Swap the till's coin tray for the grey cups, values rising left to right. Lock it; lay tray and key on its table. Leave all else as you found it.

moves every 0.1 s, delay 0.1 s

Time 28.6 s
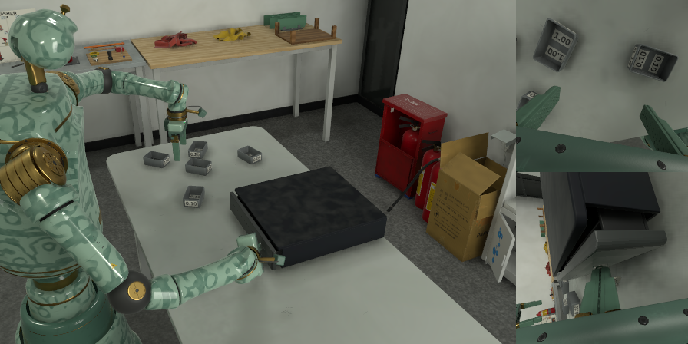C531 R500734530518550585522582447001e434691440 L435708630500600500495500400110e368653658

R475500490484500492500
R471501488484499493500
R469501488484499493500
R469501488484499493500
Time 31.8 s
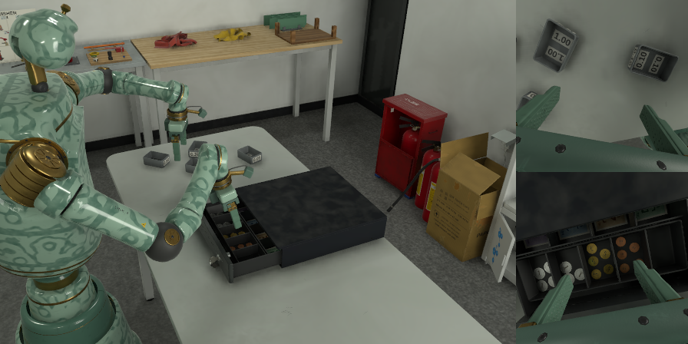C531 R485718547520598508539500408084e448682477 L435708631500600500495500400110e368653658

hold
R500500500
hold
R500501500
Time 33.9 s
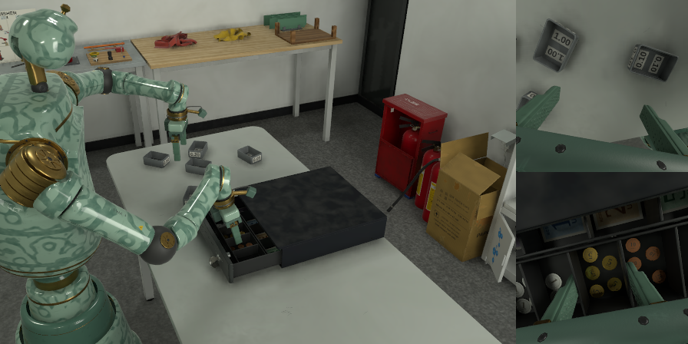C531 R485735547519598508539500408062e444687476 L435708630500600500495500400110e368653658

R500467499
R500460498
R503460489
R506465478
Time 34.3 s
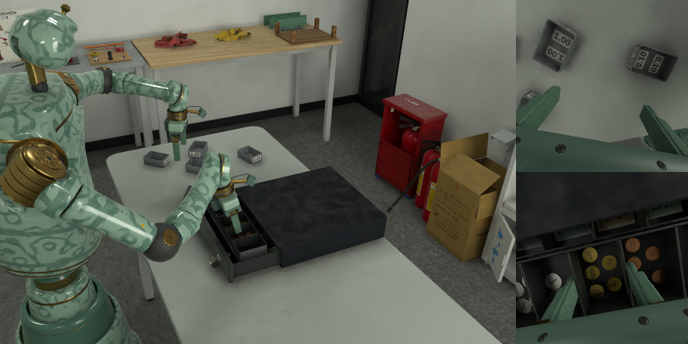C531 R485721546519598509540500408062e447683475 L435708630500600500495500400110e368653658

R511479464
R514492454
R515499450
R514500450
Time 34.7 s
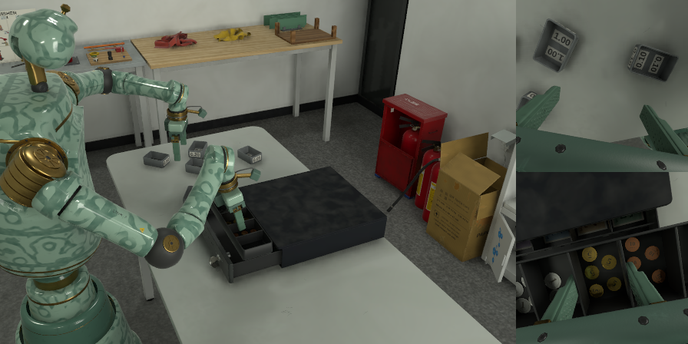C531 R490714530519598509540501408062e449682460 L435708630500600500495500400110e368653658

R514500450
R514500450
R515500450
R515499450e490497468
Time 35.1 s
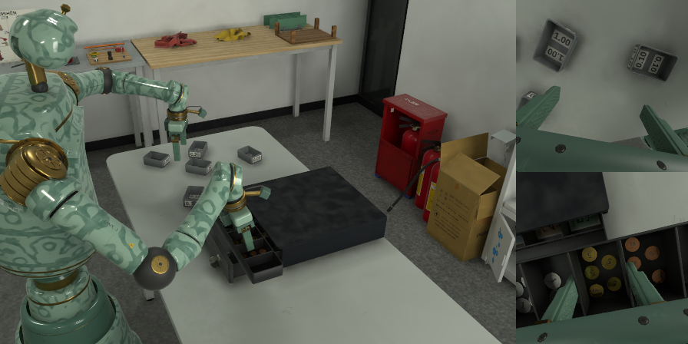C531 R496715508519598509540501408062e446681443 L435708630500600500495500400110e368653658

R515499450
R514500450
R514500450499500500500
R514500451
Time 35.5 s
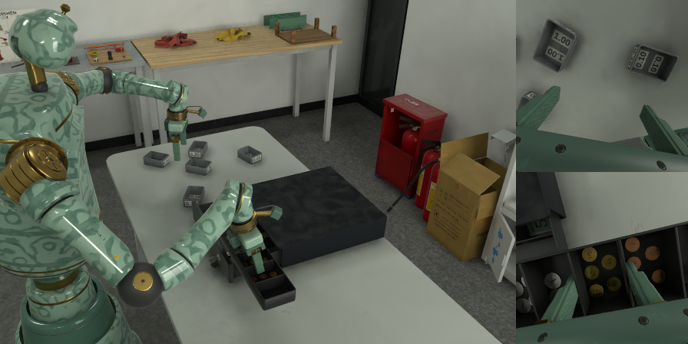C531 R502715487519598509540501408062e441678431 L435708630500600500495500400110e368653658

R515500451
R514503453e490496482
R511516462e489504490
R507531475
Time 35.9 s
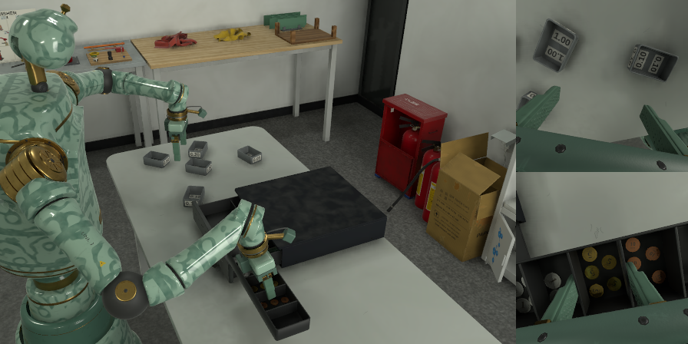C531 R509717466519598509540501408062e437677423 L435708630500600500495500400110e368653658

R503539487
R500539496
R499532501
R499523502
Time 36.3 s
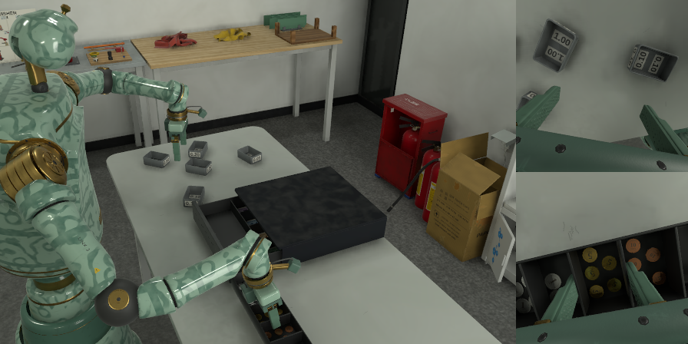C531 R510733461519598508540500408062e434682425 L435708630500600500495500400110e368653658

R499517502
R499513501
R499507500
hold
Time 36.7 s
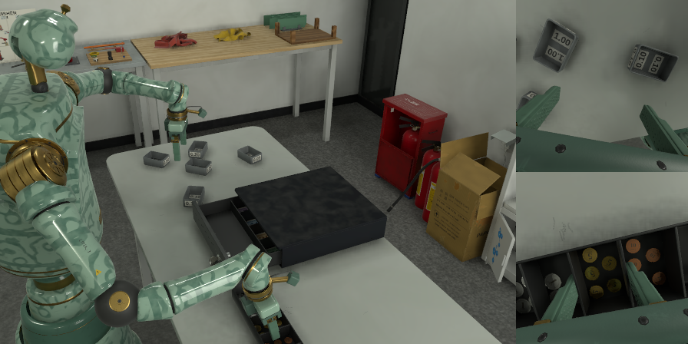C531 R510740461519598509540501408062e433684427 L435708630500600500495500400110e368653658

hold
hold
R500501501500500500518
hold
hold
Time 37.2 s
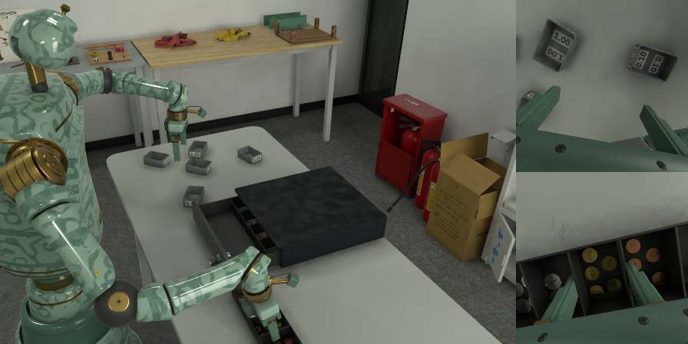C531 R510741461519598509539501408080e433684427 L435708630500600500495500400110e368653658

hold
R500495500
R500487500
R500475499
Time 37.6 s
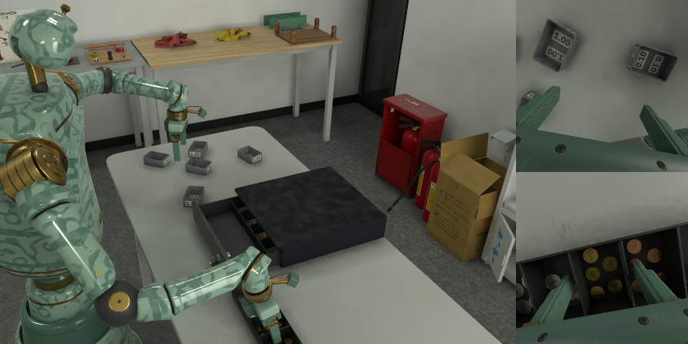C531 R510740461519598509539501408080e433684426 L435708630500600500495500400110e368653658

R499463499
R499456499
R499455500
R499461500
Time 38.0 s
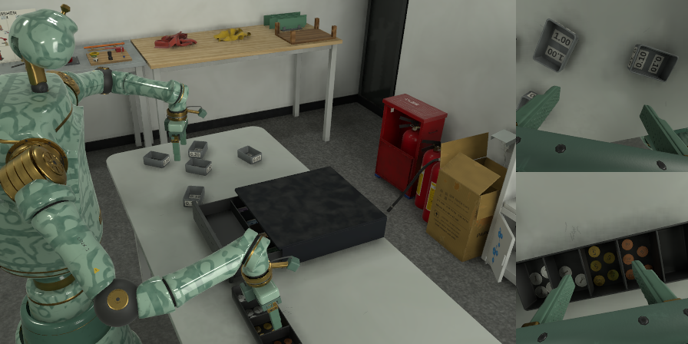C531 R510723461520598509539500408080e436677422 L435708630500600500495500400110e368653658

R500471500
R500482500
R500492500
hold
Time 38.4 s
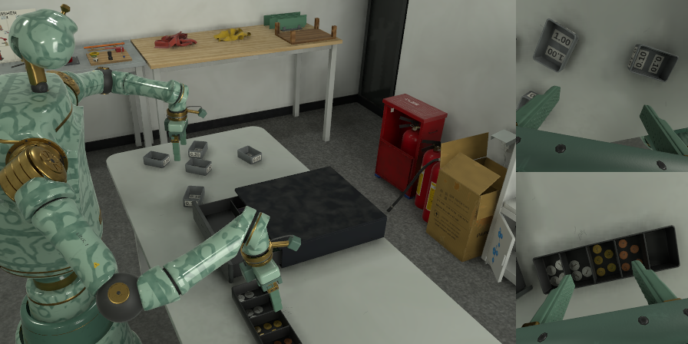C531 R510712461519598509539500408080e438673421 L435708630500600500495500400110e368653658

hold
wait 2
B500502496
B500508484
B500515467
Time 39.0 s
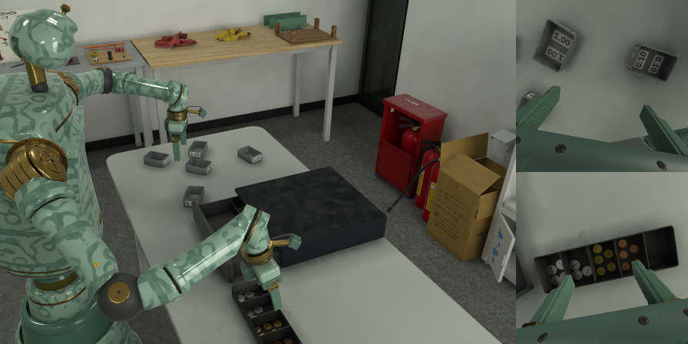C531 R509713460519598509539501408080e436673421 L436708630500600500494500400110e370653659

R499499500 B500523452
R499499500 B500528441
B501531435
B501531433
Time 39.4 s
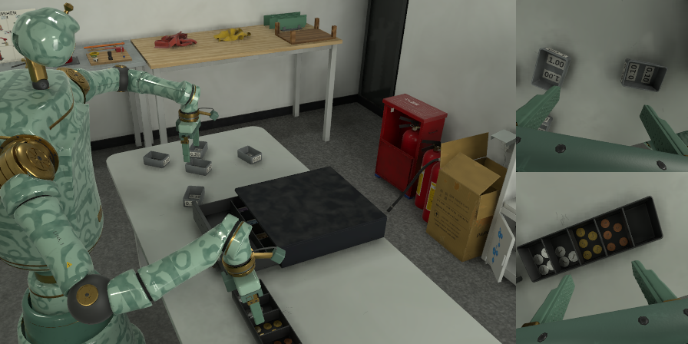C531 R496712448520598506524501403080e415673419 L450708627500600500479500402110e391653666

B501529437
B501525446
B500519460
B500512476
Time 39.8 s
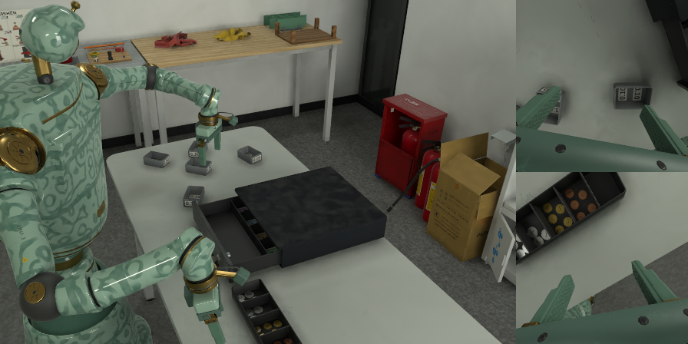C531 R479712436521598502507501400080e396673422 L465708620500600500462500408110e412653669

hold
hold
hold
hold
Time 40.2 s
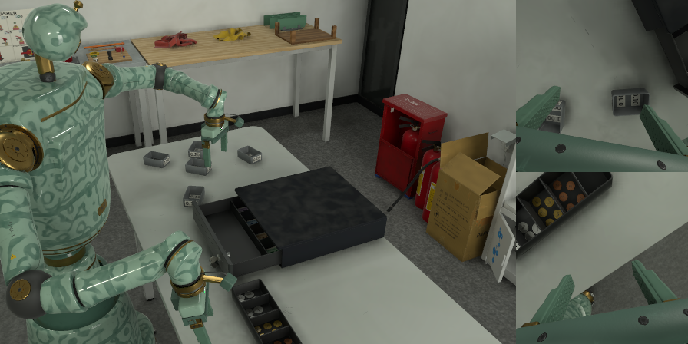C531 R476713434521598501504501400080e395673422 L467708619500600500459500409110e414653669

hold
hold
hold
L503501505500497499460
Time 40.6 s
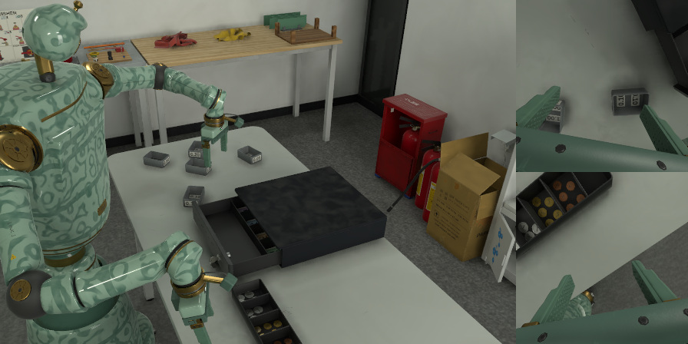C531 R476713434521598501504501400080e395673422 L467708619500600500459500409110e414653669

L507503512500493499460
L512506519501489498460
L515508525501485497460
L517509528501484496466
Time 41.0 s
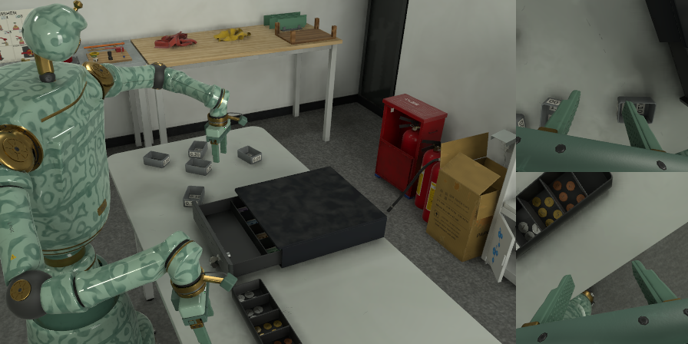C531 R476713434521598501504501400080e395673422 L472711626503600501474501403030e413652670

L518509529501483496500
L518510529501483496500
L518509529501483496500
L518509529501483496500
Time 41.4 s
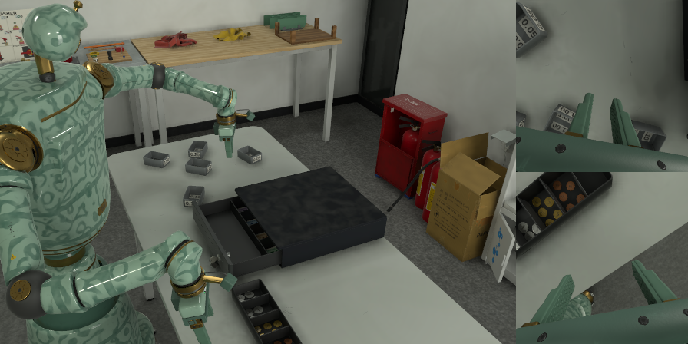C531 R476713434521598501504501400080e395673422 L480715639507600503500503400024e412653670

L518509529501483496500
L518510529501483496500
L518509529501483496500
L518509529501482496500
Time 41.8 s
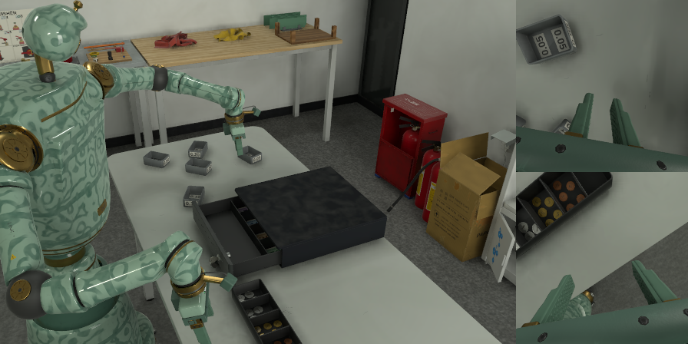C531 R476713434521598501504501400080e395673422 L489719652511599506526503403024e413655669

L518509529501482496500
L518509529501483496500
L518509529501483496500
L518509528501483496500
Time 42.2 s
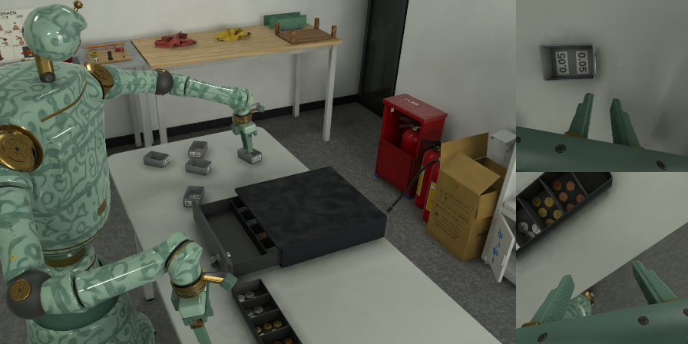C531 R476712434521598501504501400080e395673422 L497724664514599510550502414024e417658666

L517508526501484497500
L513506521501488497500
L509504514501492498500
L505502507501496499500
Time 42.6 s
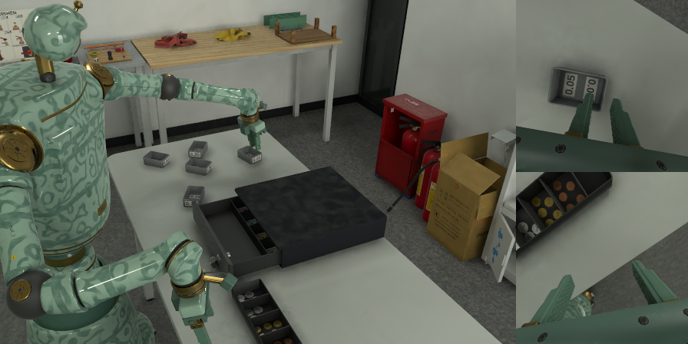C531 R476712434521598501504501400080e395673422 L503727673515598513566500424024e423660661

hold
hold
hold
hold
hold
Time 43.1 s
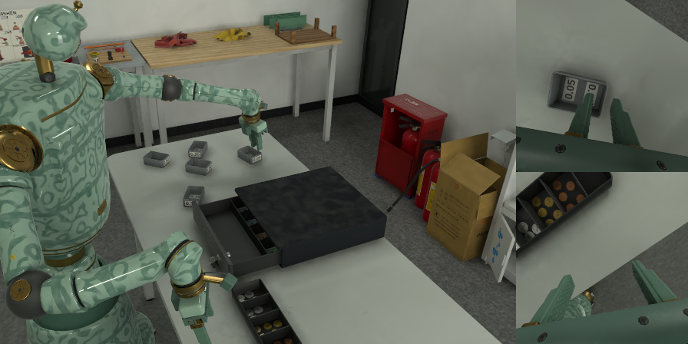C531 R476712434521598501504501400080e395673422 L503727674515598514566501425024e423660660

L499505498
L499512495
L500518495500501499500
L500521497
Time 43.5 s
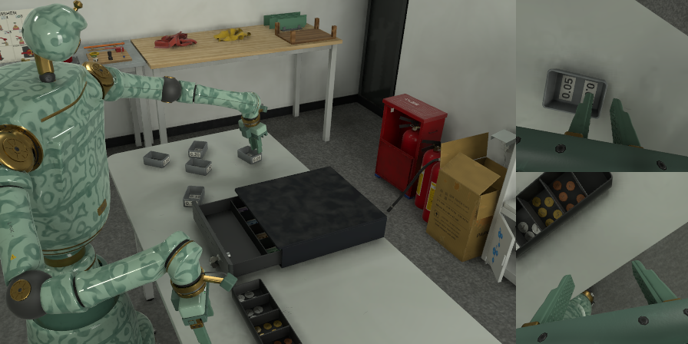C531 R476713434521598501504501400080e395673422 L503732672516598514566500425024e424662659

L499520499
L499515499
L500507500
L500502500
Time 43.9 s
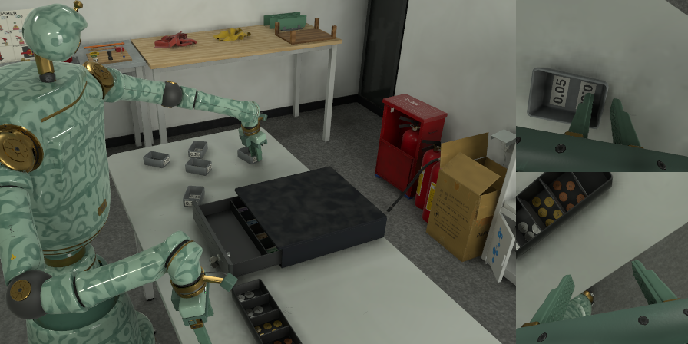C531 R476713434521598501504501400080e395673422 L503739672516598514566500425024e425665657

hold
L499499500500500500476
hold
hold
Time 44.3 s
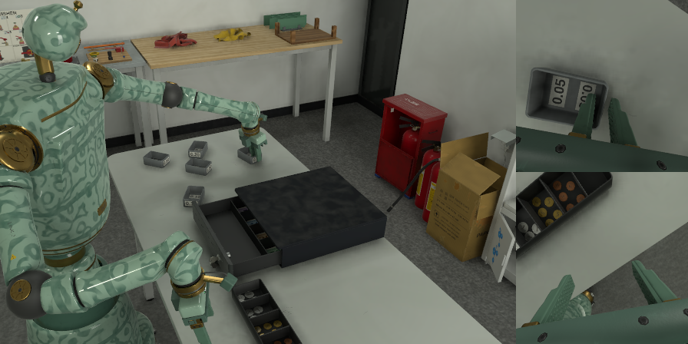C531 R476712434521598501504501400080e395673422 L503739672516598514566500425002e424665657

L500500500
hold
hold
L500489500
L500476500
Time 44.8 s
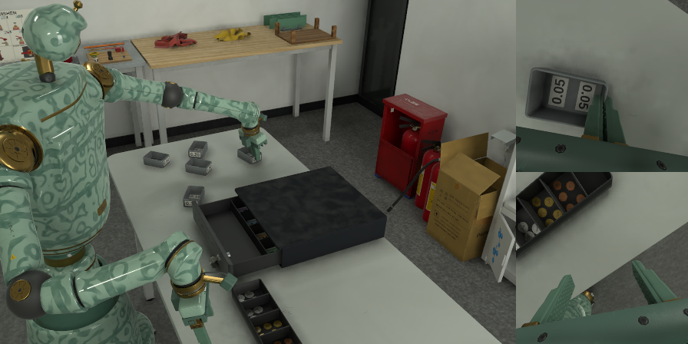C531 R476713434521598501504501400080e395673422 L503737672516598514566500425002e424665657

L500462499
L498453495500502500500
L495454485499508501500
L491462474499514501500
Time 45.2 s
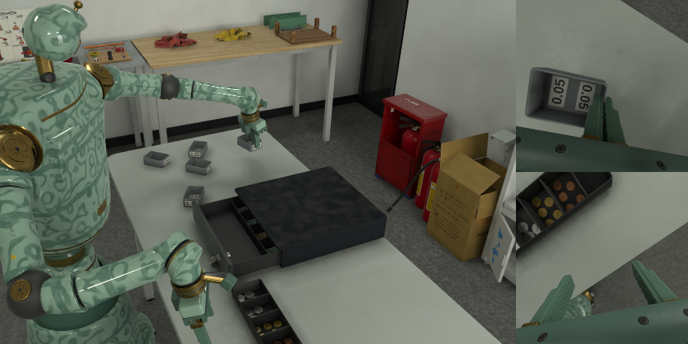C531 R476712434521598501504501400080e395673422 L502719669517598513562500421002e420658664

L488476467500517500500
L487489463500518500500
L486497462499519501500
L486500462499520501500
